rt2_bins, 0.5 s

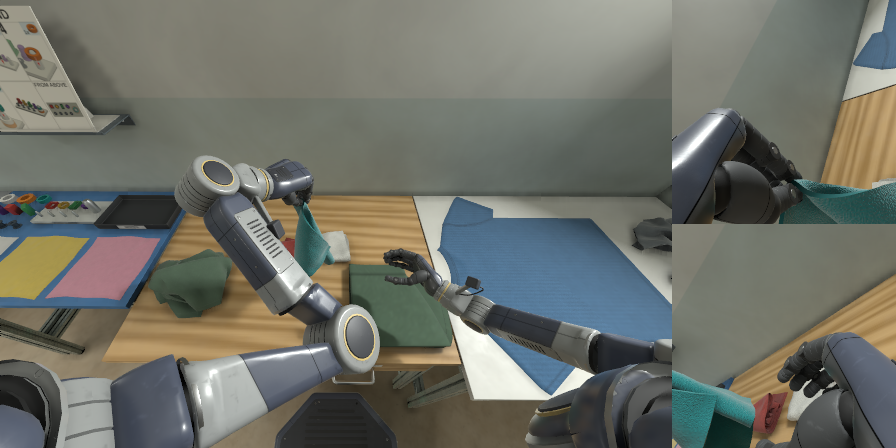R 457 -147 310, 9 99 -9, 100 -9 0, 55, tips 15 12 124, 21 82 125, 4 82 125, -12 82 121, -28 84 110. L 517 76 507, 41 -6 -91, -59 74 -32, 0, tips 16 -39 125, 21 -50 126, 2 -47 125, -13 -47 122, -28 -49 109. Base. Head 0 49. Camera 111 -2 886, 66 0 -75, 0 -100 0

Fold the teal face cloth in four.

0 128 128 128 128 128 128 109 128 128 128 128 128 128 128 128 128 128 128 128 128 128 128 125 129 129 131 132 83 255 128 128 128 128 128 128 128 128 128 128 128 128 128 128 128 128 128 128 128 128
